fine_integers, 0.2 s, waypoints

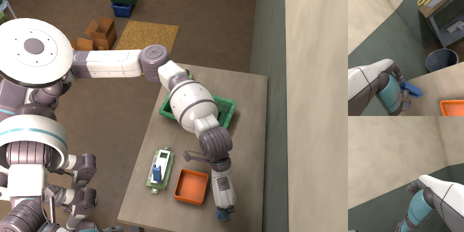R 405 -607 328, 85 5 -53, 27 -90 35, 119, tips 21 -14 152, 30 130 154, 6 130 155. L 724 -438 102, 21 0 -98, -2 100 0, 6, tips 24 -41 133, 26 -79 135, 9 -55 79. Base. Camera 487 -842 1122, 10 62 -78, 99 -15 0
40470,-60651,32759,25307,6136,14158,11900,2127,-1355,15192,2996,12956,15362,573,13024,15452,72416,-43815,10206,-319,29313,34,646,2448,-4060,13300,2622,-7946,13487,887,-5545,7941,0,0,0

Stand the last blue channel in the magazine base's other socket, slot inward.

40394,-60610,32811,25301,6133,14163,11900,2125,-1353,15192,2996,12954,15362,572,13023,15453,71852,-43124,14849,-1943,29469,-96,0,2639,-5661,12550,2915,-6448,12837,887,-5564,7888,6,31,0
